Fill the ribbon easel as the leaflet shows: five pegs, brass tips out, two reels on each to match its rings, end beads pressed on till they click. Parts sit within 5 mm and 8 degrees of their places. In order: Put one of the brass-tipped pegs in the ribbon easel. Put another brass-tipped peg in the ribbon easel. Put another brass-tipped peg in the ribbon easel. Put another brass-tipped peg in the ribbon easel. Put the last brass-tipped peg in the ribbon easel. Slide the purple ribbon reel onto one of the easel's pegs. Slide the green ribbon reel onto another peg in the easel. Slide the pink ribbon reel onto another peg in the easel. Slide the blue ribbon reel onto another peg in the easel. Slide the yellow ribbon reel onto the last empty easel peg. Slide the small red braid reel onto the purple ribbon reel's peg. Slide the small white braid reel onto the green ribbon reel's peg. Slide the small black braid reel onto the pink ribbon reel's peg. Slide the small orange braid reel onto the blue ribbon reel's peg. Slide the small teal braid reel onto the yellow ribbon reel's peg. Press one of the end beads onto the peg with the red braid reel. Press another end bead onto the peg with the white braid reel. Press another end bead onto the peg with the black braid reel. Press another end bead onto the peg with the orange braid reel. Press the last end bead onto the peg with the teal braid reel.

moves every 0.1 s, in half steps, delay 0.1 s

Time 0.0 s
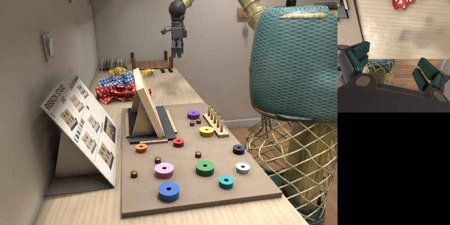C522 R510561610500600499513501599112e582446687

hold
B496500502
B485500508
B470500516
B457499524
R504496495 B448499529
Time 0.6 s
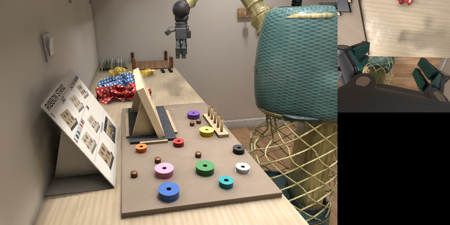C522 R518562605500600499510501599112e586446685

B443498531
B442498532
B445498528
B453499523
B464499517
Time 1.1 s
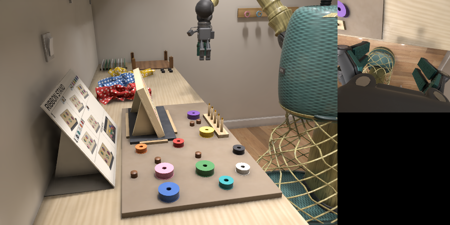C522 R544561587500600499499501600112e602446674

R497502502 B477500511
B491500506
B498500509
B500500519
R501500497 B500500531
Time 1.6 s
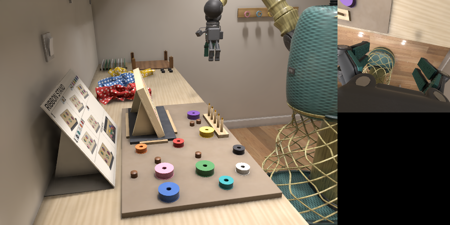C522 R551561580500600499494501600112e606446669

B500500541
B500500551
R499500498 B499500559
R501500497 B499500566
R502500496 B499500572
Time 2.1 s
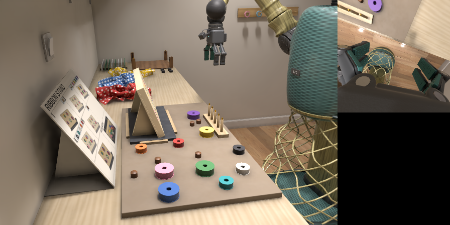C522 R551561551500600499474501597112e588446650

B498500576
B498500579
R502498499 B498500580
B498500578
B498500576
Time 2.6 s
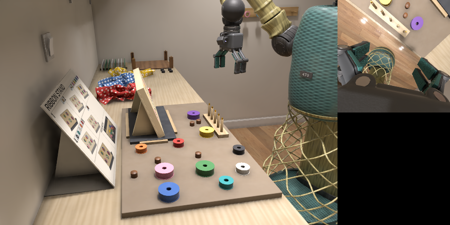C522 R563561510500600500447501585112e569446615

B498500571
B499500566
B499500559
B499500550
R499498503 B499500540
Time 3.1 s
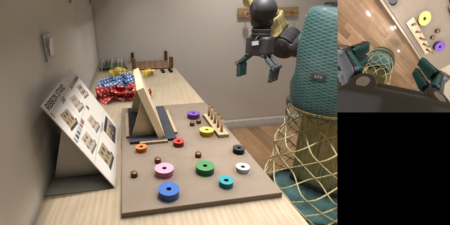C522 R580561481500600500429500570112e561446584

B499500530
R499500503 B499500519
B500500508
R499500503
hold
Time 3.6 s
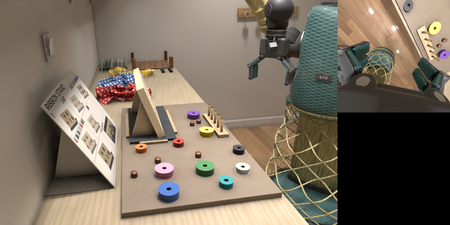C522 R585561475500600500424501565112e560446577

hold
hold
hold
hold
Re492506502
R503498501502500499500e483514503
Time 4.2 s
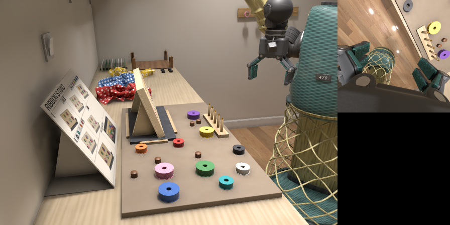C522 R585561475500600500424501566112e560446577

R502496503501502497500e476520507
R502494503501502497500e470524513
R501494506501502497500e463532512
R500492504502504496500e457540514
R497490506501504495500e453546519
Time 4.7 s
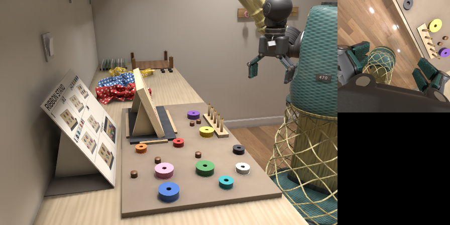C522 R585560476503600500426502567112e553451579

R493490509501506495500e449554523
R488486512501506497500e446560527
R482484513501508497500e447564532
R475484517501510497500e447568536
R470482520501514497500e446572539
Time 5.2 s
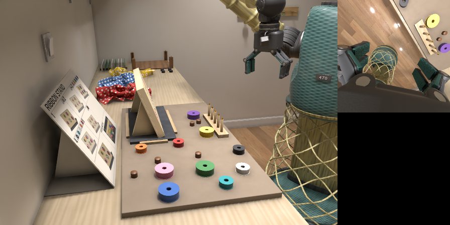C522 R582556479506600501430504571112e540466586

R463482524499516498500e451574543
R455482526500516500500e456576547
R451482531500518500500e460578549
R446482534500520500500e465578551
R442484539501522502500e471574552
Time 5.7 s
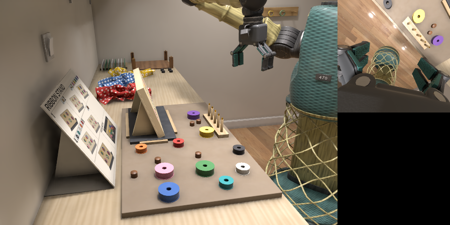C522 R570551487507600499442505581112e527486599

R440486545502522503500e476572554
R440488547500522504500e481568555
R441490549500524504500e487562557
R442490551502524503500e491558552
R445492549502522503500e495552547
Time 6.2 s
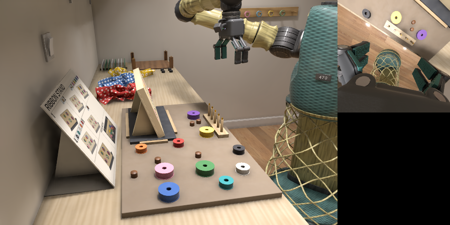C522 R553548500504600498461504592112e521506614

R450494548503522505500e498546543
R458494546503520505500e500540539
R462494541502518503500e503534536
R469496534504514502500e503524528
R475498529504512502500e503516521
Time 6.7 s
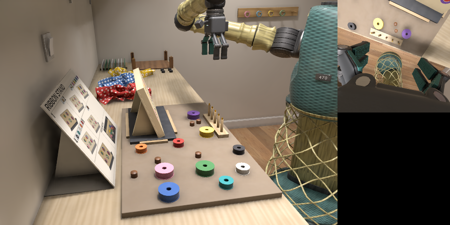C522 R540546513501600499480501598112e521519628

R483498522502508503500e503514517
R491498512501506502500e501510509
R498498504
hold
hold
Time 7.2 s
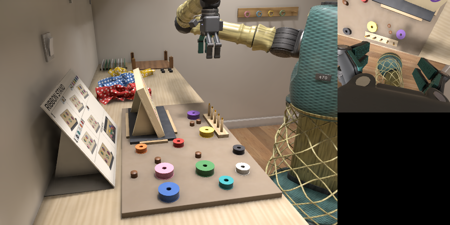C522 R537546516500600500485500599112e521521630

hold
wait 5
R502502499
R502512499e500512500
R502528499e500530500
R502542499e500542500
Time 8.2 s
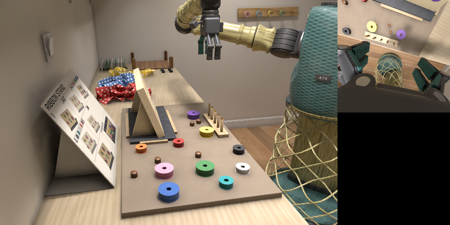C522 R537549516500600500485500599112e521524630

R500550500e500546500
R502548499e501544502
R503546501e501544502
R503540501e500544500
R500526500e500538496
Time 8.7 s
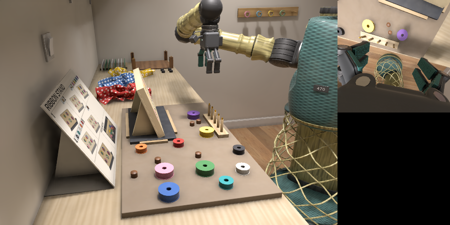C522 R538562516500600500485500599112e521537630

hold
R502500499
hold
hold
hold
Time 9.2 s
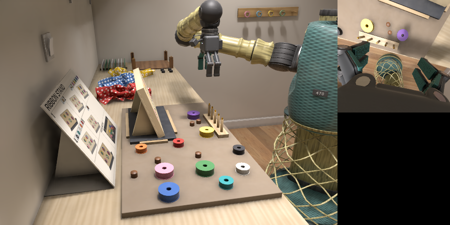C522 R538563516500600500485500599112e521539630

R502516499500500500460
R502532499500500500460
R500554500500500500460
R500570500500500500460
R501572502500500500460
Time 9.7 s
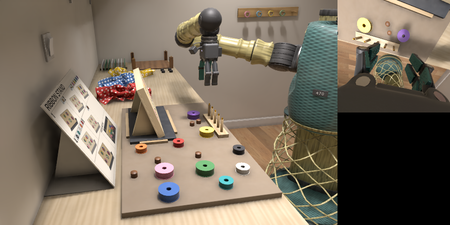C522 R537574516500600500485500599072e521542632

R502564499500498500460
R503548501500498500464e499520505
R500532500e498518501
R500516500
hold
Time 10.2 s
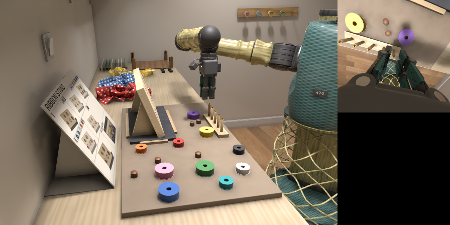C522 R537586516500600500484500599022e521546633

hold
hold
hold
R498516504
R494532506499502503500
R496540505
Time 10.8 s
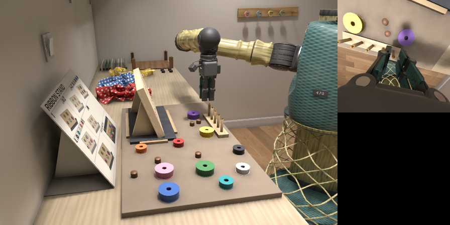C522 R537589517500600500485500599022e522548635

R499540503500500500500
R503542501
R502540499
R500532500
R500522500
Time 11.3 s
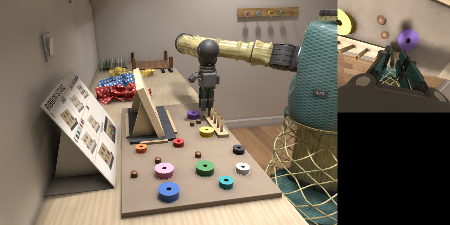C522 R536600517500600500485500599022e522550636

R500510500
R502502499
hold
hold
R500500500500500500478
hold
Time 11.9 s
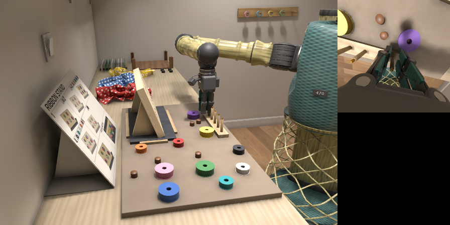C522 R536602517500600500485500599020e522551636

hold
hold
R502496499
R502484499
R500470500499500503500
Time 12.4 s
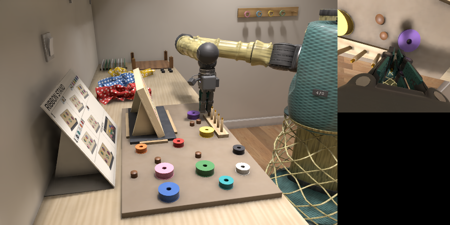C522 R536601517500600500485500599009e522551636

R494456506499500510500
R486446511498500520500e504494511
R473448518495500531500
R462460522495500535500
R459468524495500538500
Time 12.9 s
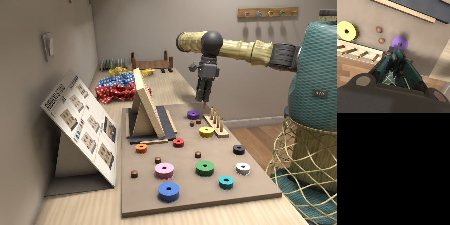C522 R531588521480598496485500599009e524549640

R459476524495500538500
R460480523495500538500
R460484523496500537500
R462486522496500537500
R460488523495500538500
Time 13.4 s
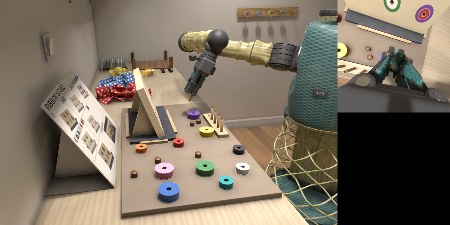C522 R519583527448585492485500599009e527551649

R460492523493500539500
R459494522495500538500
R458496520495500538500
R455496522495500538500
R453500523495498538500
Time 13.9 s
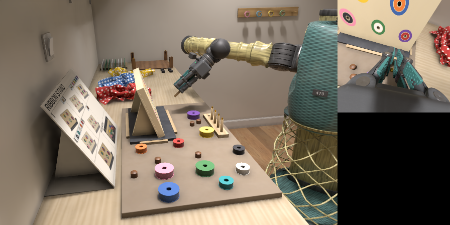C522 R509581533424564489485500599009e531555656

R449502521494498536500
R450504518494498534500
R454506513496500528500
R463510508497500523500
R476510503499500514500
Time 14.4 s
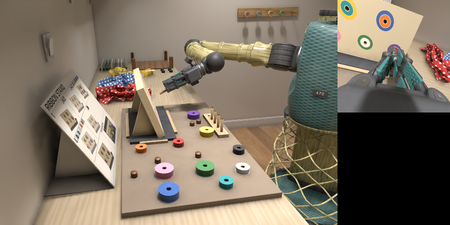C522 R495582538408537486485500599009e537562665

R489506502500500507500
R498500501
hold
R501500497
hold
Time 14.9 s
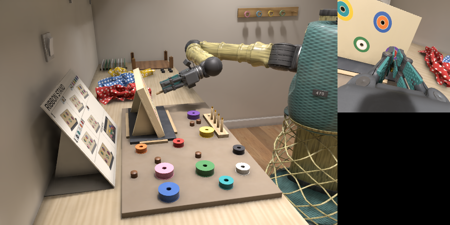C522 R493583538407534486485500599009e537563666

R496502498
R492502498
R490502499
R490504499
R492504498
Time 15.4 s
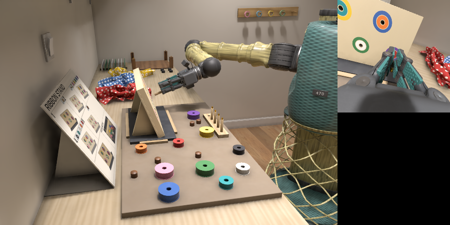C522 R491584538407534486485500599009e537563666

R491502496
R489502497
R490502499
R492504498
R492504498
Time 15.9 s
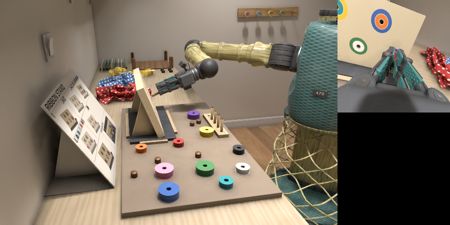C522 R488585537407534486485500599009e537563665

R492502498
R495500499
R496500498
R496502498
R492502498
R500500500
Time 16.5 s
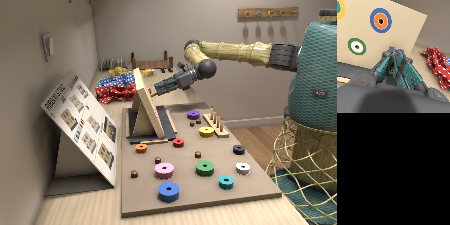C522 R487586537407534486485500599009e537563665

R502500499
hold
hold
hold
hold
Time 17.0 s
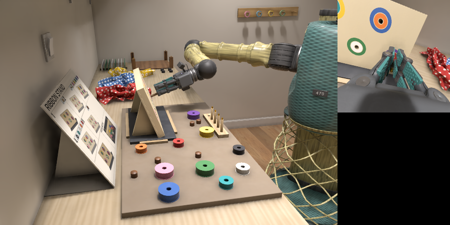C522 R487586537407534486485500599009e537563665

R509496499
R516494500
R523490503
R526488505
R525490504
R520492502
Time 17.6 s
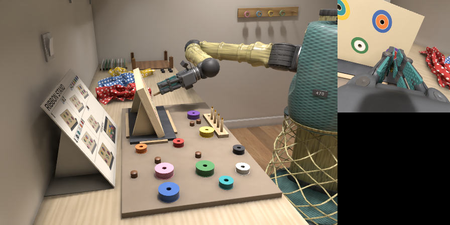C522 R491584538407534486485500599009e537563666

hold
hold
hold
hold
hold
R497500499
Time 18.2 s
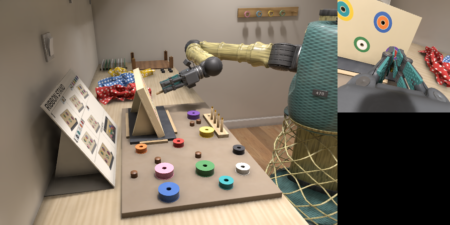C522 R493583538407534486485500599009e537563666

R492502498
R490504499
R492504498
R492502498
R489502497
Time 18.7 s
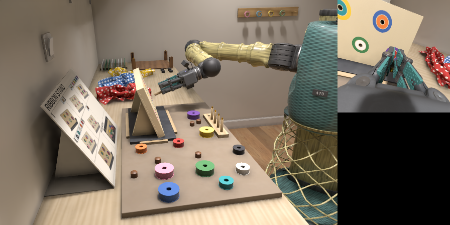C522 R491584538407534486485500599009e537563666

R489502497
R492502498
R492502498
R490502499
R492502498
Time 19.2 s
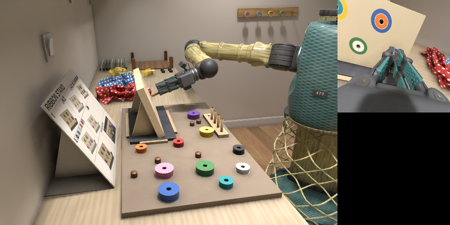C522 R488585538407534486485500599009e537563665

R495502499
R496500498
R496500498
R495502499
R492502498
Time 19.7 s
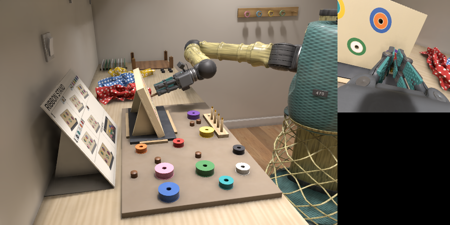C522 R486586537407534486485500599009e537563665

R492502498
R492504498
R492504498
R489504497
R489504497
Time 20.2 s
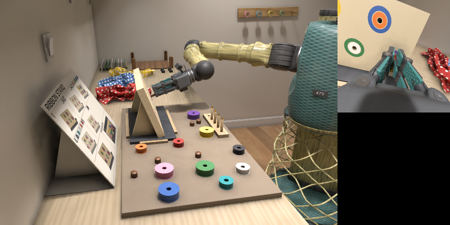C522 R484587537407534486485500599009e537563665

R492502498
hold
R502498499
hold
R502500499
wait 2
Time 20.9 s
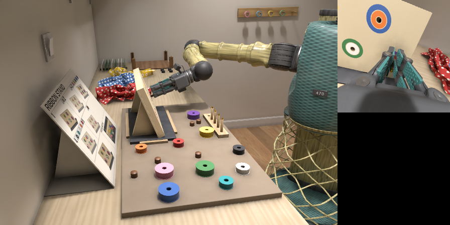C522 R482587537407534486485500599009e536563665

hold
R502500499500500500513
hold
hold
R500498500
R503498501
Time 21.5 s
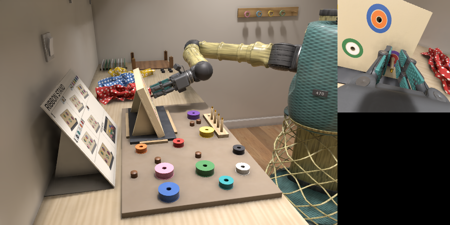C522 R482587537407534486485500599022e536563665

R515492502
R534486503501500497500
R553478503503500489500
R567474502504500479500
R571476498503500470500
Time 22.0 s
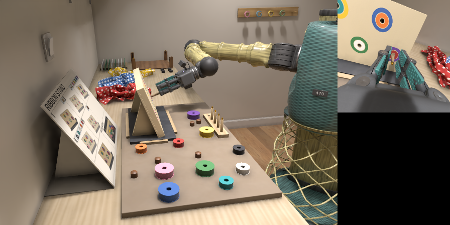C522 R493583538410542486484500599022e537562665

R572480492505500465500
R571484486508502463500
R566488482508502463500
R562490479505500462500
R559490479505500462500
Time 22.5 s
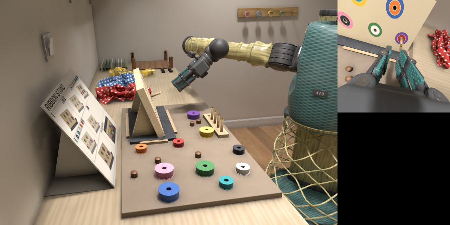C522 R510580535426567488484500599022e533557659

R557492475507502461500
R554494470507502461500
R552496467505500462500
R552498467505500462500
R551500461505500462500e479476445
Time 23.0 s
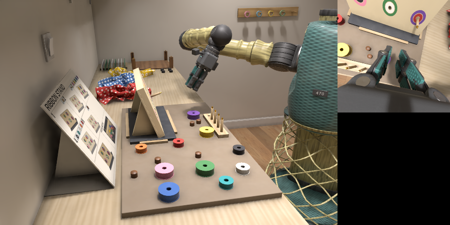C522 R526578527456590493484500599022e527546646

R550502454507500461500e477478442
R544506448507500461500e478478439
R541510443505500462500e479480438
R529518443506500466500e480488440
R520526447504500472500
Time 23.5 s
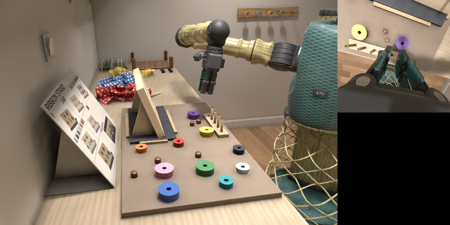C522 R537580514486599498484500599022e522541633

R508528463503500477500
R502526480501500486500
R500514493500502493500
R501504497
hold
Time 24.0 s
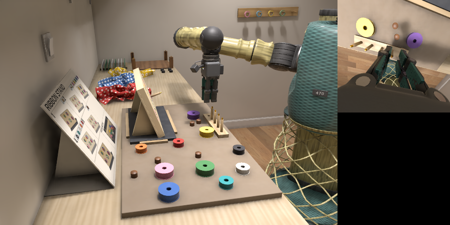C522 R538586508500600501485499599022e519541625

hold
R500516500
R499532498498498501500
R499540498
R500542500
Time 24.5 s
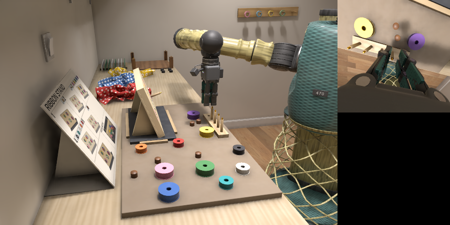C522 R538591507500600500484500599022e519543625

R503542501
R503542501e498520504
R502534499
R500522500
R502510499
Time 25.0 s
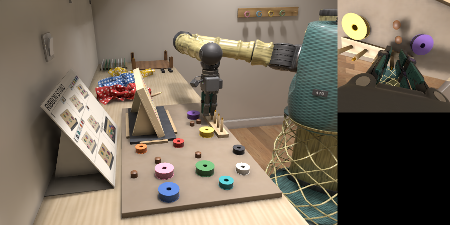C522 R538601507500600500484500599022e519546626

hold
hold
hold
R500498500500500500478
hold
hold
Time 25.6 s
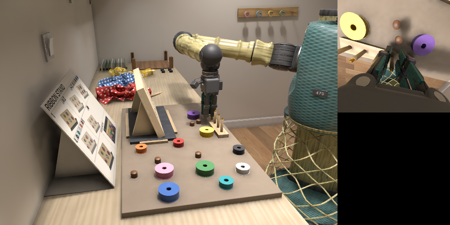C522 R538601507500600500484500599009e519547626

R502500499
R502492499
R502478499
R497462499499500505500
R489450502498500515500
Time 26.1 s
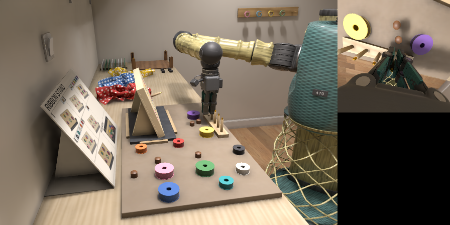C522 R538598507500600499484500599009e519546626

R477448504496500525500
R465456504496500533500
R458466504495500535500e503494510
R458474504495500538500e502502508
R458478504495500538500
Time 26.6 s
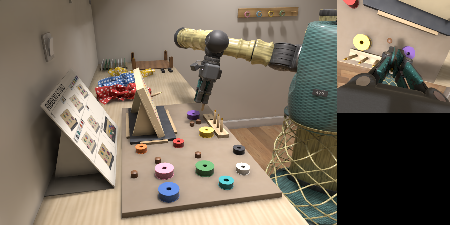C522 R528587509470595495484500599009e520542628

R460482503495500538500
R461484505495500538500
R461488505495500538500
R459492506495500538500
R458494504495500538500
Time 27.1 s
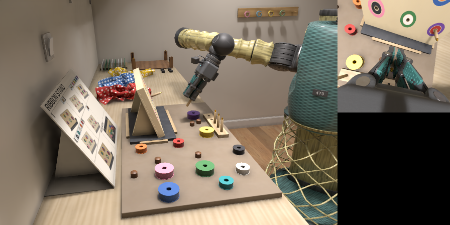C522 R518583510443581491484500599009e521542630

R458496504495500538500
R455498503495500538500
R453500502495500538500
R450504502494500536500
R450506502494498536500
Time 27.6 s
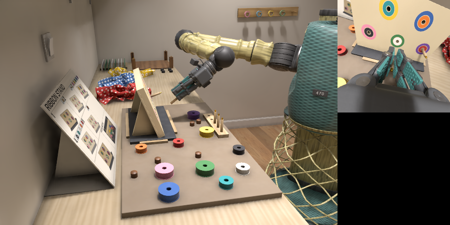C522 R504582511417554488485500599009e521546634

R452508501494498534500
R461510500496500525500
R471510498499500517500
R483506499499500510500
R495502499
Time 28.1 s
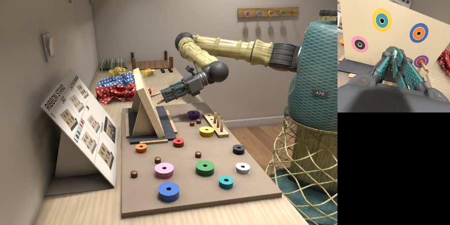C522 R494584511408536486485499599009e521549635

hold
hold
hold
R497502499
R495502499499500503500e499510503
R492502498
